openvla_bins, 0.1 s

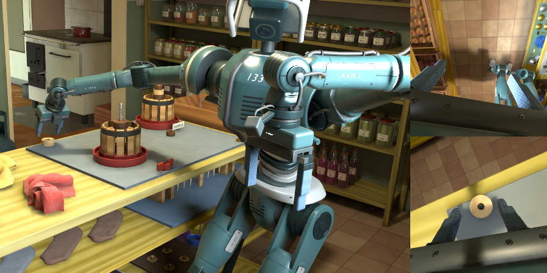R -590 -20 1917, -37 71 60, 75 -15 64, 66. L 120 94 893, -6 95 29, -61 -27 75, 110. Base. Camera 1446, 6 -95 -29

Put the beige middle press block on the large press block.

128 129 130 128 128 128 153 128 128 128 128 128 128 255 128 128 128
